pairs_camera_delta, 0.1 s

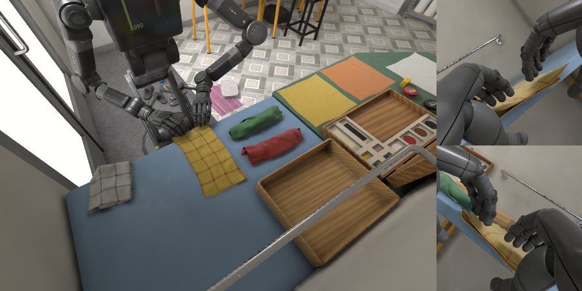R -150 -56 854, 67 68 29, 54 -18 -82, 53, tips 15 13 125, 21 81 126, 4 81 126, -13 81 121, -27 83 110. L -82 -92 877, 1 100 9, 1 -9 100, 52, tips 15 -13 125, 21 -80 125, 4 -81 125, -13 -81 121, -28 -83 109. Base. Camera 663, -2 -57 -82

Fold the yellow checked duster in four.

R: position x=+6 y=+8 z=-5 thumb thumb_x=+0 thumb_y=+0 thumb_z=+0 index index_x=+0 index_y=+0 index_z=+0 middle middle_x=+0 middle_y=+0 middle_z=+0 ring ring_x=+0 ring_y=+0 ring_z=+0 little little_x=+0 little_y=+0 little_z=+0 | L: position x=+6 y=+8 z=-6 grip=+1 thumb thumb_x=+0 thumb_y=+0 thumb_z=+0 index index_x=+0 index_y=+0 index_z=+0 middle middle_x=+0 middle_y=+0 middle_z=+0 ring ring_x=+0 ring_y=+0 ring_z=+0 little little_x=+0 little_y=+0 little_z=+0 | base forward=+0 left=+0 turn_left=+0.0
